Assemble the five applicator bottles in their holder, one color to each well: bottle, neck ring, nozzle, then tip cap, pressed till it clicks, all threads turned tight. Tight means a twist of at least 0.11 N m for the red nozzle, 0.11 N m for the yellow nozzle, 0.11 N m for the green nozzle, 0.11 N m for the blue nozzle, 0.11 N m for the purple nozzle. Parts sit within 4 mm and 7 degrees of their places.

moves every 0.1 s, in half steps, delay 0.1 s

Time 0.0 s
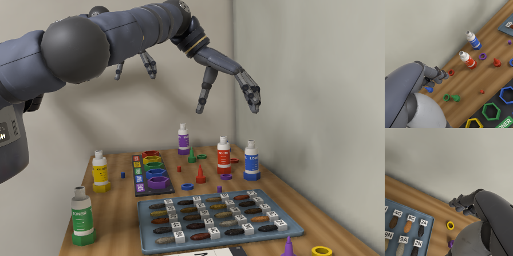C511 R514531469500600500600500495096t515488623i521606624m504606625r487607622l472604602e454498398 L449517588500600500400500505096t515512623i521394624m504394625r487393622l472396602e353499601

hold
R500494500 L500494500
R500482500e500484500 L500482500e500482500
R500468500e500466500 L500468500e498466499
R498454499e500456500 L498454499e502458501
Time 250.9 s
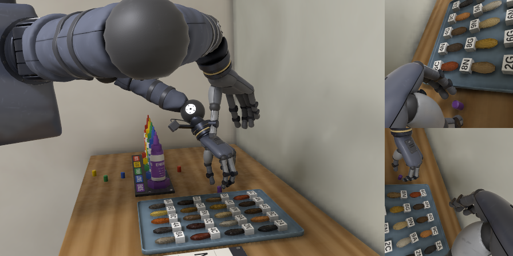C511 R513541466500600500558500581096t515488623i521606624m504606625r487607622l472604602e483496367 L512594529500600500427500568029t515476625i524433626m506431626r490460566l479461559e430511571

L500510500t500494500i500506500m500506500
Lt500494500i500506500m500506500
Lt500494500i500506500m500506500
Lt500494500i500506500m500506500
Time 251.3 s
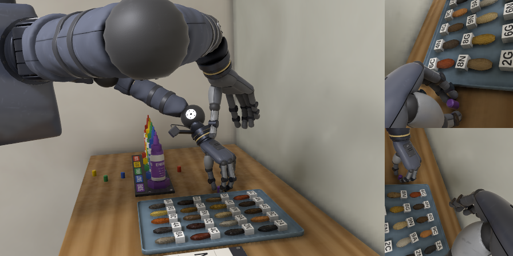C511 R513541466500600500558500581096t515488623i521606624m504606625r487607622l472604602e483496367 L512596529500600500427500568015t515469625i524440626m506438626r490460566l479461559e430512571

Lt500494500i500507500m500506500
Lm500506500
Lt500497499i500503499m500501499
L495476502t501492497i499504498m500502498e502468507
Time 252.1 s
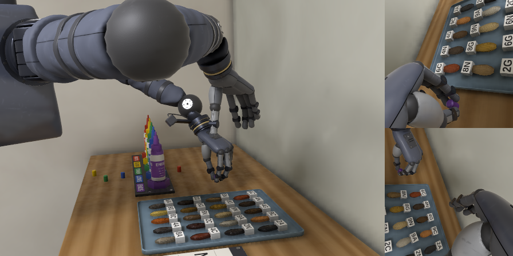C511 R513541466500600500558500581096t515488623i521606624m504606625r487607622l472604602e483497367 L508583530500600500427500568005t514464624i524445626m507443625r490460563l479461557e426497578

L437414523l501499498e448418544
L430424525r500500497l500500498
L430424526
L423430526r500499497l500500498
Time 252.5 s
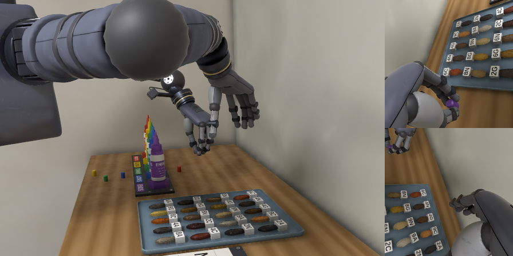C511 R513541466500600500558500581096t515488623i521606624m504606625r487607622l472604602e483496367 L495565535501600500428501569005t514464624i524445626m507443625r490460560l479460555e413480587

L418434528499502502500e420446535
L416442529r500499498l500499498
L417448530
L428466526t503488497m499507497r499499499l500499498
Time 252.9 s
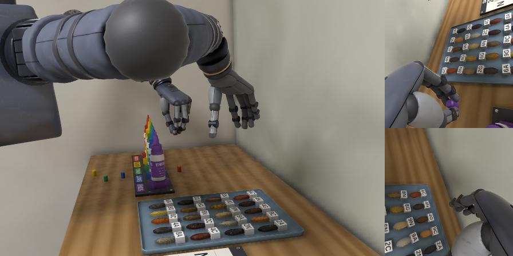C511 R513541466500600500558500581096t515488623i521606624m504606625r487607622l472604602e483497367 L477551541501600500428501569005t514464624i524445626m507443625r491459557l479460553e395471595

L443488521
L467502513
Lt503488496r500499499l500499499
L500502500
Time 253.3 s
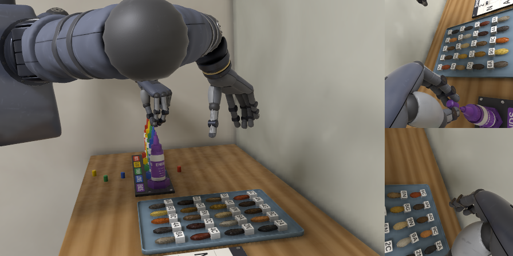C511 R513541466500600500558500581096t515488623i521606624m504606625r487607622l472604602e483497367 L467549545500600500428501569005t515464625i524445626m506444625r490458557l478459551e386470597

L500500500500502500500
hold
hold
hold
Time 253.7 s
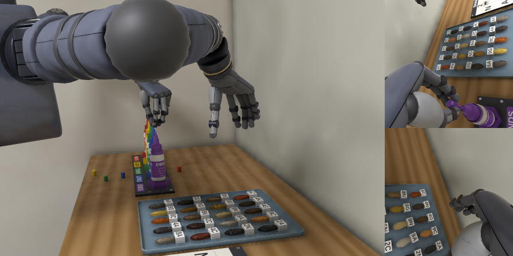C511 R513541466500600500558500581096t515488623i521606624m504606625r487607622l472604602e483497367 L467549545500600500429501570004t515464624i524445626m506444625r490458556l478458550e386471598

hold
hold
L501506498
L500510500e505496498
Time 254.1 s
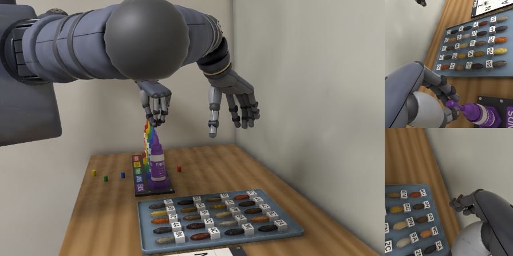C511 R513541466500600500558500581096t515488623i521606624m504606625r487607622l472604602e483497367 L467549545500600500429500570004t515464624i524445626m506444625r490458556l478458550e386471598

L499512502
L499510502
L500512500
L500512500
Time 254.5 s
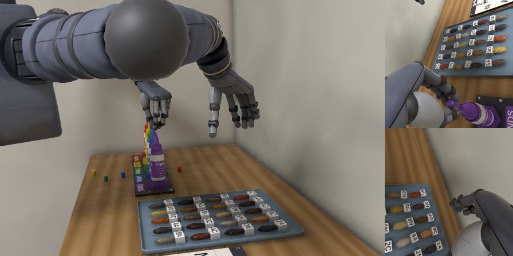C511 R513541466500600500558500581096t515488623i521606624m504606625r487607622l472604602e483497367 L467551545500600500429500570004t515464624i524445626m506444625r490458556l478458550e387471597

L500512500
L500510500
L500510500
L500510500
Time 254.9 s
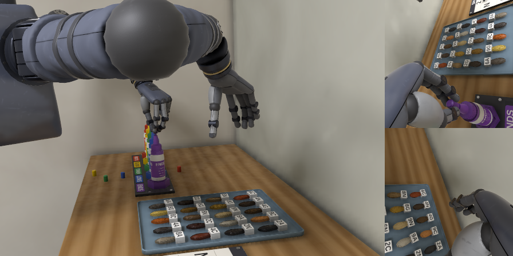C511 R513541466500600500558500581096t515488623i521606624m504606625r487607622l472604602e483497367 L467554545500600500429500570004t515464624i524445626m506444625r490458556l478458550e388472598

hold
hold
L498502499t502489497m500505498r500499500
L500504500t501495499i499503499m500502499
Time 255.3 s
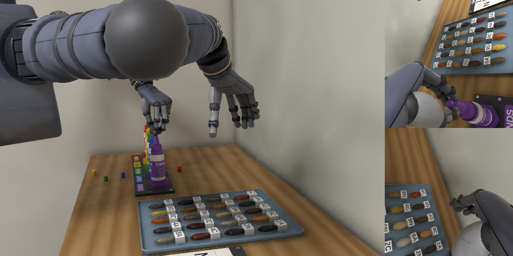C511 R513541466500600500558500581096t515488623i521606624m504606625r487607622l472604602e483497367 L467555545500600500429501570004t515464624i524445626m506444625r490458556l478458550e388473598

Lt500501500i500499500m500499500r500501500
L499502502t500501500i500498500m500498500r500501500
L499496502t500503500i500497500m500497500
L499488502t500504500i500496500m500496500
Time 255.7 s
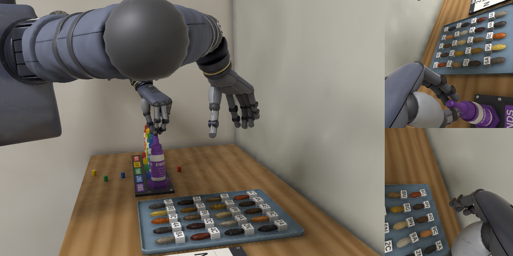C511 R513541466500600500558500581096t515488623i521606624m504606625r487607622l472604602e483497367 L467555545500600500429500570008t515466625i524443626m506442625r490458556l478458550e388473598

L500474500t500509500i500489500m500491500r500501502l500500502
L497462501t500508500i500489500m500490500r500501506l500501503
L493472512m500493500r500501505l501502506
L491488524l501501503e479498505
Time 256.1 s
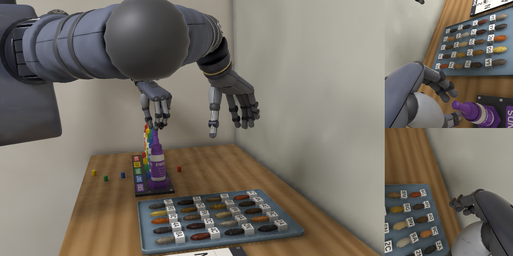C511 R513541466500600500558500581096t515488623i521606624m504606625r487607622l472604602e483497367 L467549545501600500429501570027t515474625i524432626m506432625r490459560l478459553e385471598

L490500526r500500502l501502504e483502504
L494506521r500500502e487508506
L496512509r500500502l500501503e496510505
L499514504r500500502l500500502e504510501
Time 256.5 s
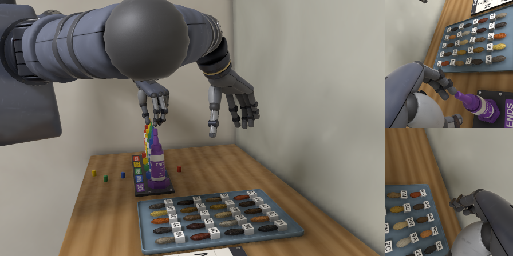C511 R513541466500600500558500581096t515488623i521606624m504606625r487607622l472604602e483496367 L465549550500600500429501570030t514476625i524431626m506431625r490459563l479461557e382472599

L498514499r500500502
L497516501r500500502
L497522503501500503500i499499500
L497528503
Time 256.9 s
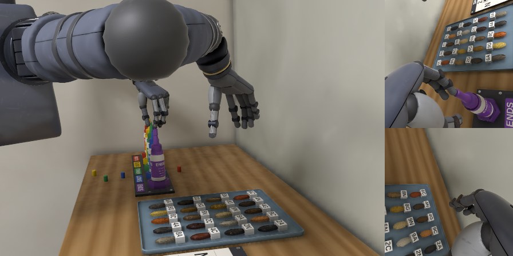C511 R513541465500600500558500581096t515488623i521606624m504606625r487607622l472604602e483496367 L465551550501600499429501570029t514476625i524432625m506431625r490459565l479461559e382473600

L497532503
L496536505
Li500496502
hold
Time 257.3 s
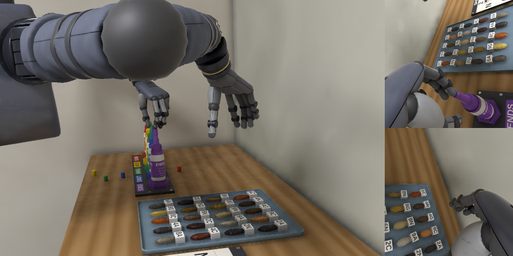C511 R513541465500600500558499581096t515488623i521606624m504606625r487607622l472604602e483496367 L466551549502600498429503570028t514476625i523434623m506431625r490459566l479461559e383475600

Li501494503
hold
Li501493504
L495522507
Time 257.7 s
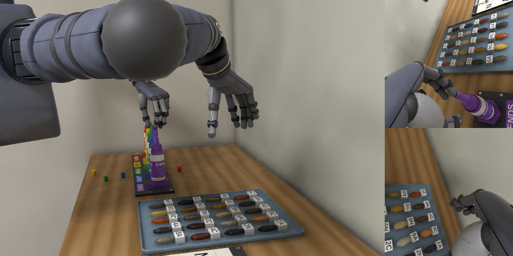C511 R513541465500600500558500581096t515488623i521606624m504606625r487607622l472604602e483497367 L466551549503600498428503570028t514476625i524434624m506431625r490459566l479461559e382475600

L495510507i501492504
L497498503i501492502
L497488501
L491478501504504501500
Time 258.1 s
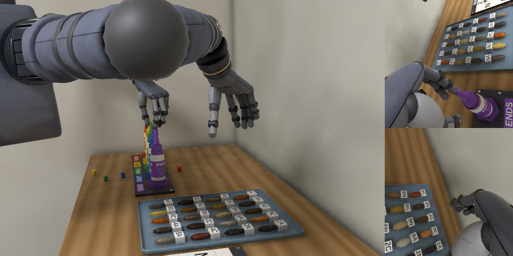C511 R513541466500600500558500581096t515488623i521606624m504606625r487607622l472604602e483497367 L465550550500600499429501570032t514476625i524426627m506431625r490459566l479461559e382473600

L481476505502506501500i499503499e478490502
L459496516500506500500i499505498e460504508
L445520526500506500500e446518513
L433544530500508500500i500502499e439532515
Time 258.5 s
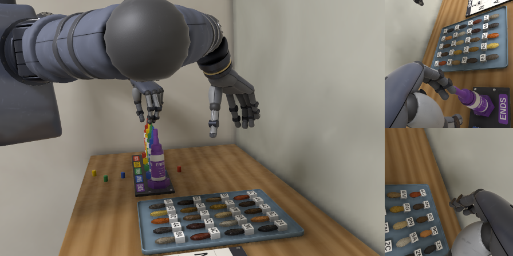C511 R513541466500600500558500581096t515488623i521606624m504606625r487607622l472604602e483497367 L457549553500600500432500573030t514476625i524430625m506431625r490459566l479461559e373474601

L429556533500508500500e431550516
L430562531500506500500e426560514
L431566529500506500500e431554507
L431568529500508500500e440552500
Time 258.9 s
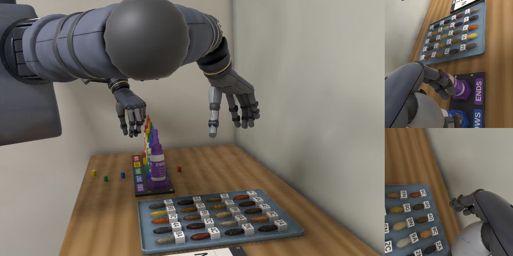C511 R513541466500600500558500581096t515488623i521606624m504606625r487607622l472604602e483497367 L442562560501600500436501577030t514476625i524430625m506431625r490459566l479461559e358486604

L433568530502508501500e437554497
L435568529501506503500e445546494
L438566527499506502500e452532492
L446560524500508500500e464522493
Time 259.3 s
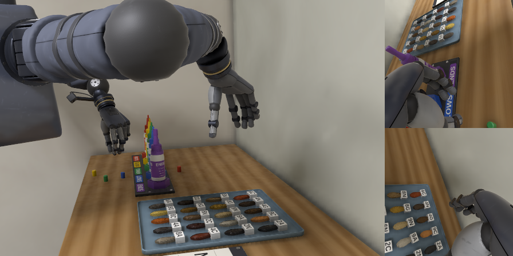C511 R513541466500600500558500581096t515488623i521606624m504606625r487607622l472604602e483497367 L428576566500600500440500580030t514476625i524430625m506431625r490459566l479461559e346495603

L456550519500508500500e471518491
L474530511e483516493
hold
L500500500
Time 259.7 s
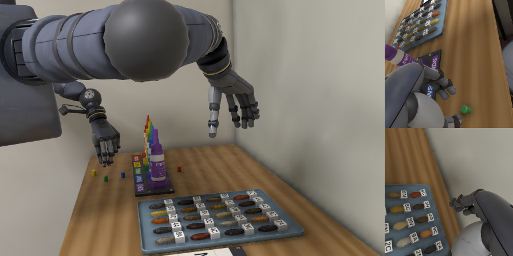C511 R513541466500600500558500581096t515488623i521606624m504606625r487607622l472604602e483497367 L422583569500600500443500582030t514476625i524430625m506431625r490459566l479461559e342498602

hold
L500504500t501494500i500504500m500504500
L502526501m500505500
L502550501t500494499i500505500m500505500
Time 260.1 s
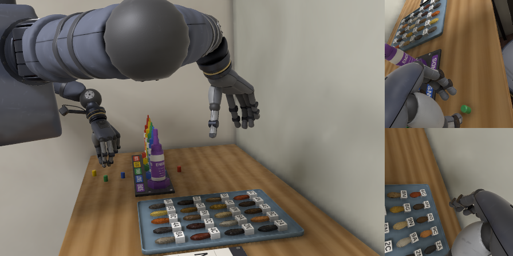C511 R513541466500600500558500581096t515488623i521606624m504606625r487607622l472604602e483497367 L422585569500600500443500582023t515472625i524433625m506434625r490459566l479461559e343499602

L502552501t500494500i500505500m500505500
L502542501t500495500i500505500m500505500
L500526500t500496500i500505500m500505500
L498516499t500495500i500505500m500505500
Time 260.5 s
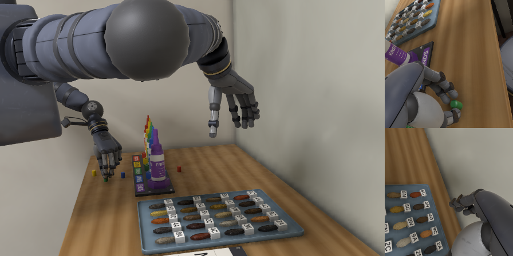C511 R513541466500600500558500581096t515488623i521606624m504606625r487607622l472604602e483497367 L422595569500600500443500582011t515466625i524439625m506440625r490459566l479461559e347503603

L500508500t500495500i500505500m500505500
Lt500499500i500501500m500501500
Lt500495498i499502499m500502499
Lt501491496i499503498m500503498r500500497l500499498
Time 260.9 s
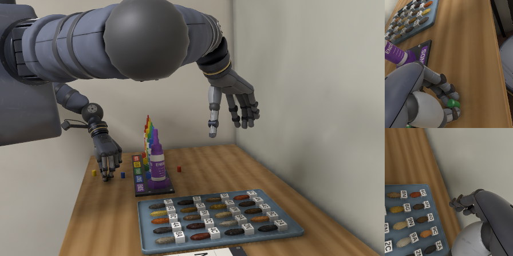C511 R513541466500600500558500581096t515488623i521606624m504606625r487607622l472604602e483497367 L422596569500600500443500582007t515464625i524441626m506442626r490459566l479461559e347503603

Lt501488495i499505498m500505497l501500497
Lt501489496r500500497l501499497
L502494501500498500500i499506498r500500497l501499498
L511470504500486500500t500491497m499505498l500500498
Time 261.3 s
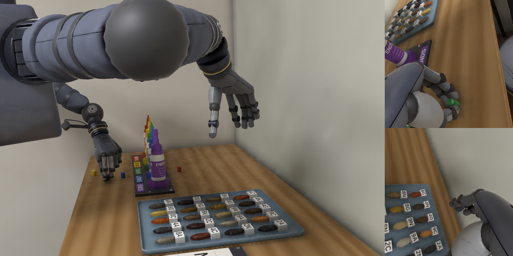C511 R513541466500600500558500581096t515488623i521606624m504606625r487607622l472604602e483497367 L422595569500600500442500582005t516462624i524442625m507443625r490459562l479460556e347503603

L525440512500474500500r500500497l500500498
L537420521500468500500
L547412527500466500500r500499497l500499498
L555410530500466500500
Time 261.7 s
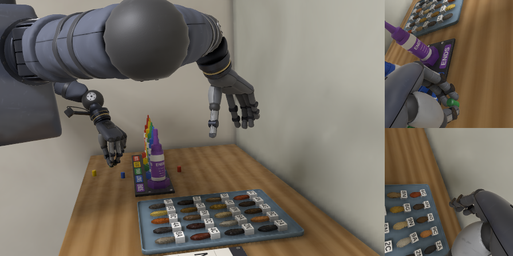C511 R513541466500600500558500581096t515488623i521606624m504606625r487607622l472604602e483497367 L430580573500600500426500567005t515462624i524442625m506443625r490459559l479460554e343498602

L557412531500466500500
L559414531500466500500r499499498l500499498
L561414532500466500500
L562418533500466500500
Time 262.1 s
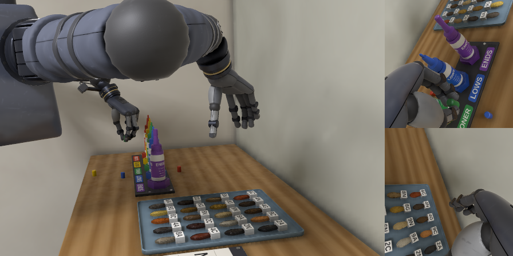C511 R513541466500600500558500581096t515488623i521606624m504606625r487607622l472604602e483497367 L442561580500600500411500546005t515462624i524442625m506443625r490458556l478459551e346492603

L564422533500468500500e539462504
L566434534500468500500
L562450533500466500500
L544484524500466500500
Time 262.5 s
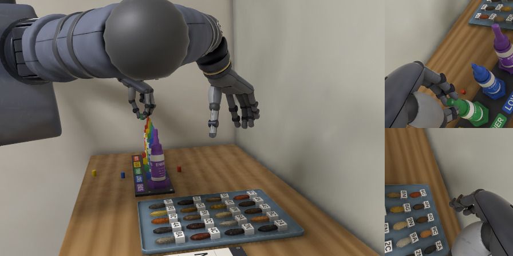C511 R513541466500600500558500581096t515488623i521606624m504606625r487607622l472604602e483496367 L456547587500600499403500523005t515462624i524442625m506443625r490458556l478458551e355485604

L527512515501470498500
L510516506501480498500
hold
hold
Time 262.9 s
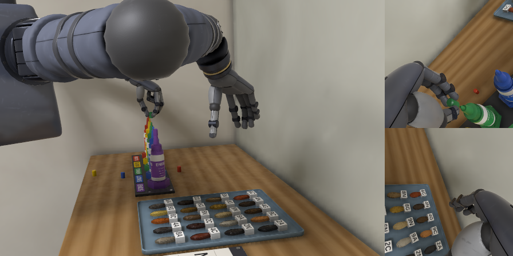C511 R513541466500600500558500581096t515488623i521606624m504606625r487607622l472604602e483496367 L460548589501600499400501508005t515462624i524442625m506443625r490458556l478458551e358484604

hold
L500502500
L499506502
L497510501501500496500
L498512499
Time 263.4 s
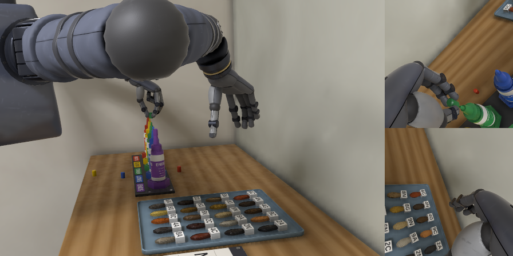C511 R513541466500600500558500581096t515488623i521606624m504606625r487607622l472604602e483496367 L460549589501600500400501508005t515462624i524442625m506443625r490458556l478458551e358485604

L498512499500500496500
L498512499
L498512499
L500512500e504496500
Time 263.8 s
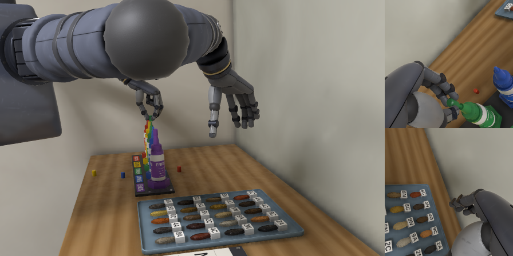C511 R513541466500600500558500581096t515488623i521606624m504606625r487607622l472604602e483496367 L460552589504600500400504508005t515462624i524442625m506443625r490458556l478458551e357486604

L500512500
L500510500
L498510499
L500506500
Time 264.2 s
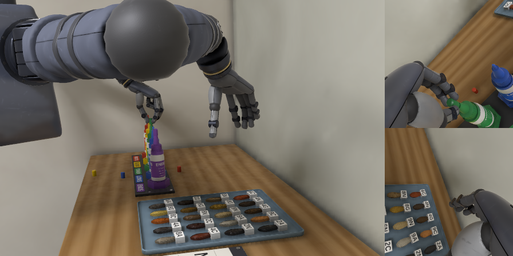C511 R513541466500600500558500581096t515488623i521606624m504606625r487607622l472604602e483497367 L460554589504600500400504508005t515462624i524442625m506443625r490458556l478458551e358486604

L500502500
hold
hold
L500502500t500495499i499503499m500502499
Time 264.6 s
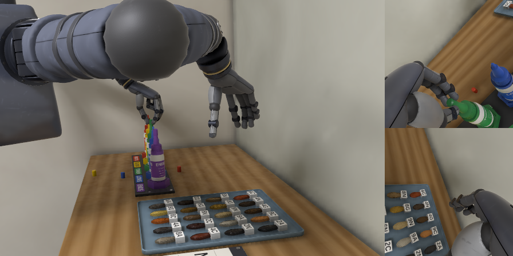C511 R513541466500600500558500581096t515488623i521606624m504606625r487607622l472604602e483497367 L460555589504600500400504508005t515462624i524442625m506443625r490458556l478458551e358486604

L500504500t500499500i500501500m500501500
Lt500501500i500499500m500499500
Lt500502500i500497500m500497500
L500498500t500503500i500496500m500496500
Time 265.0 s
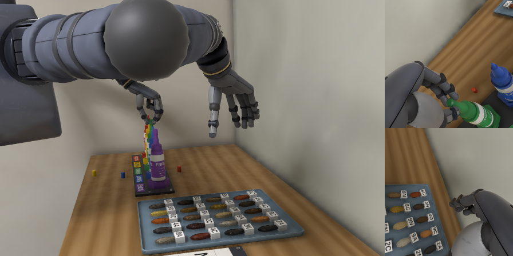C511 R513541466500600500558500581096t515488623i521606624m504606625r487607622l472604602e483497367 L460555589504600500400504508007t515464624i524441625m506442625r490458556l478458551e358486604

L500488500t500508500i500492500m500491500r500501502l500501501
L500472500500500504500t500510500i500492500m500490500r500500504l500501503
L497462501500500506500r500501503l500501503
L490470505500500504500r500501506l501502506
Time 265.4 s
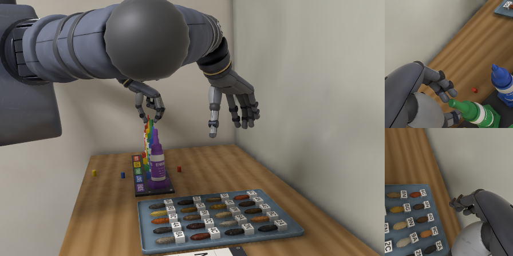C511 R513541466500600500558500581096t515488623i521606624m504606625r487607622l472604602e483497367 L459551589501600500400501508025t515472624i524433625m506433625r490458559l478459553e358484604

L480488512t500502500l501500503
L478500513r500501504l500500503
L481506510r500500502l500500502
L490512505r500500502l501501503
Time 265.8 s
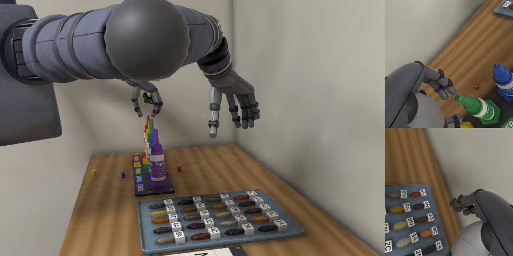C511 R513541466500600500558500581096t515488623i521606624m504606625r487607622l472604602e483497367 L456549591500600500400500508029t515475624i524431625m506431625r490460564l478460557e354485603

L497514501l501500501
L500514500l501500501
L500516500m500500501
L497522501i500498501
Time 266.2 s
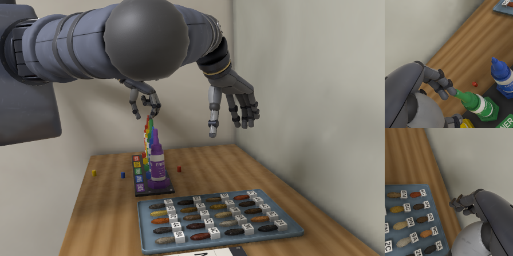C511 R513541466500600500558500581096t515488623i521606624m504606625r487607622l472604602e483497367 L455550592501600500400501508029t515475624i524433624m506431625r490460566l479461559e353486603

L495528502
L495532502i501496502
L495536502i501495502
Li501494502
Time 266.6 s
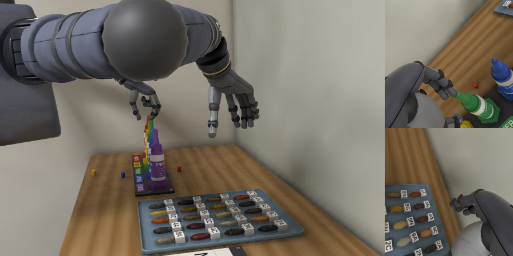C511 R513541465500600500558500581096t515488623i521606624m504606625r487607622l472604602e483496367 L456551591503600500400503508028t515475624i523435624m506431626r490460566l479461560e353487603

L492536503i501492503
hold
Li501491503
L494534504i501490503
